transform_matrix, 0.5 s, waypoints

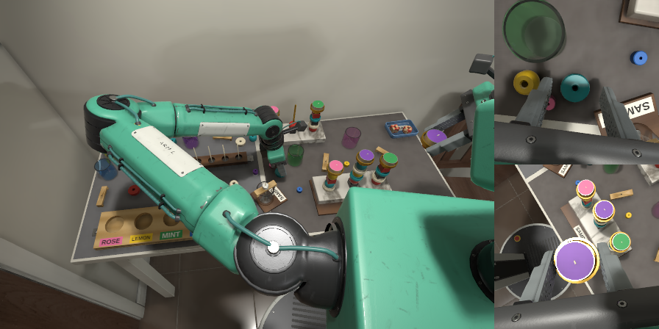R 369 -54 338, 7 49 -87, 99 -13 0, 46. L 477 251 50, 6 -25 -97, -98 -22 0, 54. Base. Camera -59 250 788, 57 13 -81, 15 -99 -4
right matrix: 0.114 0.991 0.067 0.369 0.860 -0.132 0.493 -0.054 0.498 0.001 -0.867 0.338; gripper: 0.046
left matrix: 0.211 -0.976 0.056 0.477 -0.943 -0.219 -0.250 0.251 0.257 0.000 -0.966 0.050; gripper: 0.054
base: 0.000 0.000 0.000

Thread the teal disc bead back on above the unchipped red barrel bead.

right matrix: 0.114 0.991 0.067 0.369 0.860 -0.132 0.493 -0.054 0.498 0.001 -0.867 0.339; gripper: 0.033
left matrix: 0.209 -0.976 0.055 0.477 -0.943 -0.216 -0.251 0.253 0.257 0.001 -0.966 0.023
